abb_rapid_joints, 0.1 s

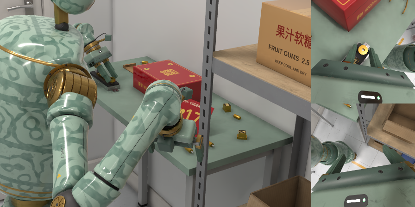R joints -10 57 65 135 -122 136 -75, 324 -387 980, 32 43 -84, 80 -60 0, 110. L joints 131 122 -119 114 -94 78 -79, 364 470 848, 44 -47 -77, -72 -69 1, 37. Torso joints 213. Base. Camera -57 -1398 1581, 28 87 -40, 95 -30 2
T_ROB_R: MoveAbsJ [-10.5,56.9,64.7,134.5,-122.2,135.6,-74.7], vmax, fine, tool0;
T_ROB_R: g_MoveTo 110.0;
T_ROB_L: MoveAbsJ [131.1,121.6,-119.5,114.3,-94.2,78.3,-78.8], vmax, fine, tool0;
T_ROB_L: g_MoveTo 36.9;
Set_torso [213.2];
Set_base [0.0,0.0,0.0];

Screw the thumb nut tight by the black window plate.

T_ROB_R: MoveAbsJ [-10.5,56.8,64.7,134.5,-122.2,135.5,-74.7], vmax, fine, tool0;
T_ROB_L: MoveAbsJ [129.4,120.5,-117.3,116.3,-97.5,78.9,-73.6], vmax, fine, tool0;
Set_base [0.0,-0.1,0.0];
